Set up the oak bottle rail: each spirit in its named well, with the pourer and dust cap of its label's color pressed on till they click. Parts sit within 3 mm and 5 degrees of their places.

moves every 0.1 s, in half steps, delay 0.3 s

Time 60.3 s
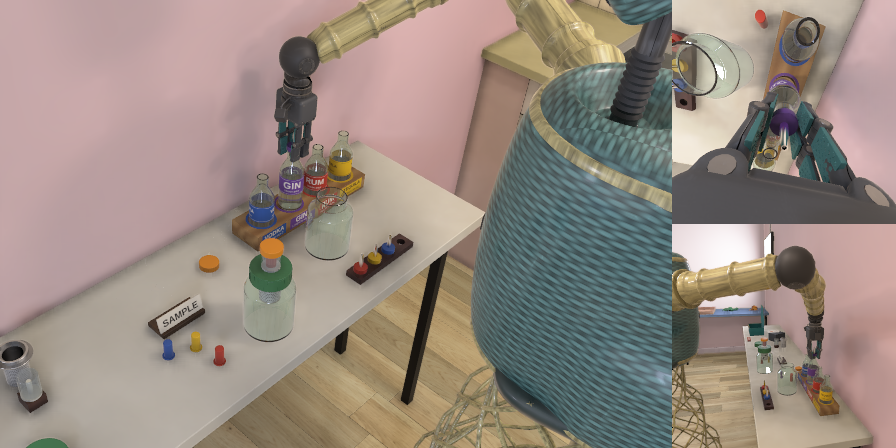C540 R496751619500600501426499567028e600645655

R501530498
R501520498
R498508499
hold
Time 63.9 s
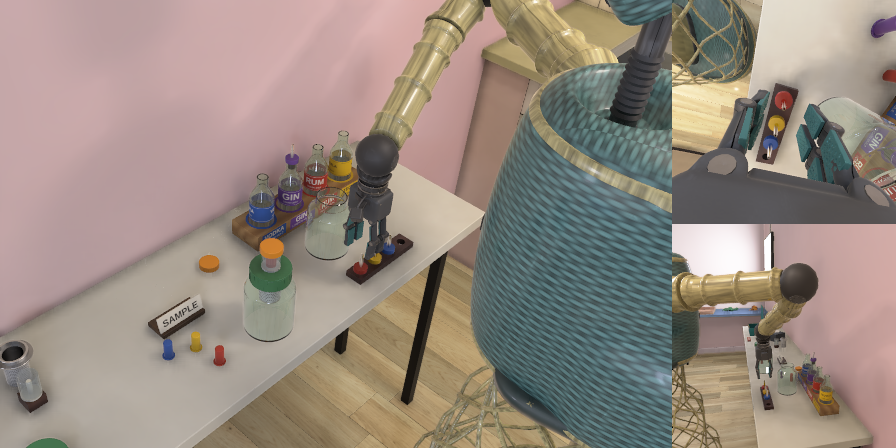C540 R539776570500600501426499567048e595656655

hold
R501514498
R501530498
R500544500e490534499
R497550500
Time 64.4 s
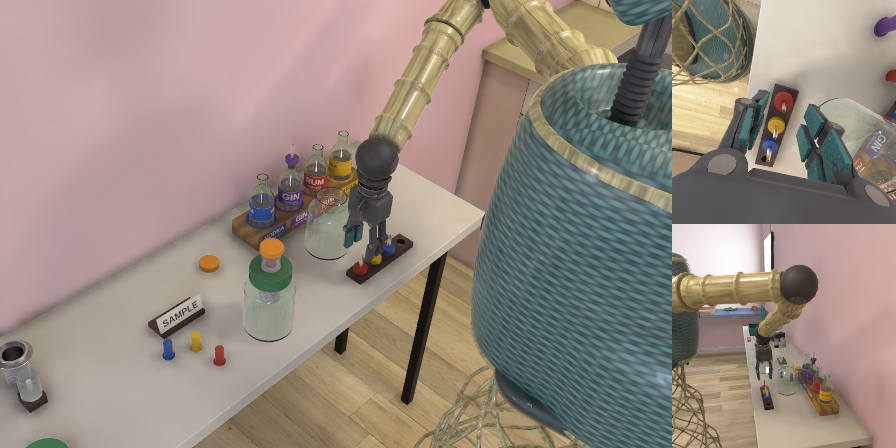C540 R539777570500600501426499567048e594657655

R500546500
R501536498
R498522499
R500512497500500500460
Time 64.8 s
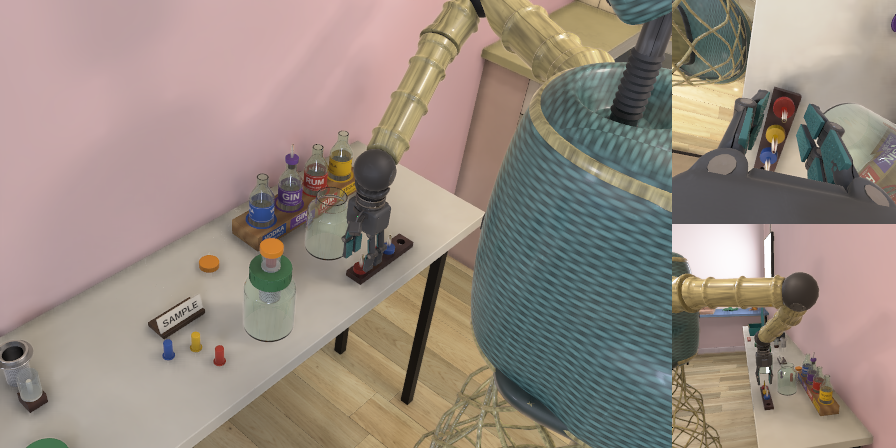C540 R539785570500600501426499567048e592663655

R501506498500500500460
R500504500500500500460
R500502500500500500463
hold
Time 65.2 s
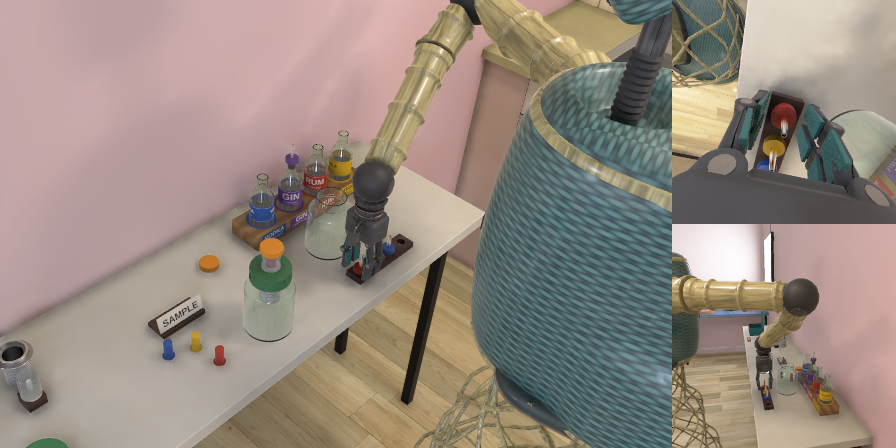C540 R539792570500600501426499567048e590667654

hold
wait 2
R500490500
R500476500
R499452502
